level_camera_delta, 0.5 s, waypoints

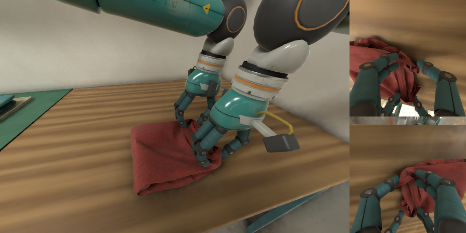R 85 214 157, -17 99 -1, -95 -17 -26, 32, tips 0 -25 145, 12 24 146, -12 24 146. L 51 212 275, -17 99 -1, 95 17 26, 38, tips 0 28 145, 12 -27 147, -12 -27 146. Base. Head 7 36. Camera 255, 0 58 81, 100 0 0

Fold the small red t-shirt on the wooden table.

R503501500500500500497t500502500i500498501m500498501 L503501501500500500499t500500500i500500500m500500500 B500500500 E499500
